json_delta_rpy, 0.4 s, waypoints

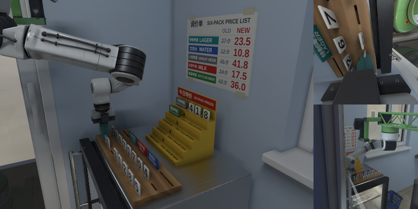R 638 202 52, 0 0 -100, -100 -6 0, 4. Base. Camera 490 -752 492, 37 88 -30, 92 -40 -1

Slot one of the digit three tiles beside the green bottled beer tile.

{"arm": {"position": {"x": 1.2, "y": -0.4, "z": 18.6}, "rotation": {"roll": 0.0, "pitch": -0.1, "yaw": 0.0}, "grip": 0.00}, "base": {"forward": 0.1, "left": 0.1, "turn_left": 0.0}}
